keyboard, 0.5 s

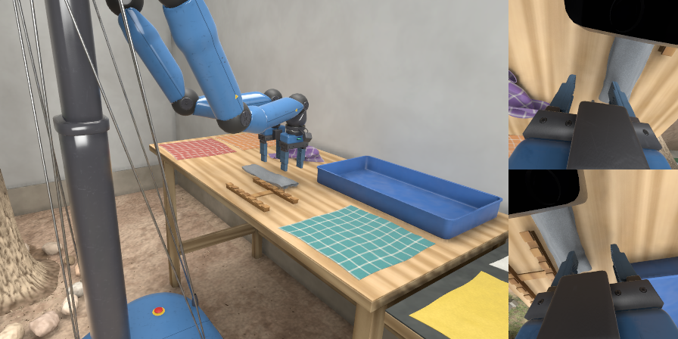R 143 424 1284, -3 100 3, 84 1 55, 61. L 74 423 1387, 2 100 -2, -84 0 -54, 62. Base. Camera 478, 0 32 95, 100 -1 0

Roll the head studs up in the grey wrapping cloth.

R> a19 r1 s12 z23 L> a19 s12 z23
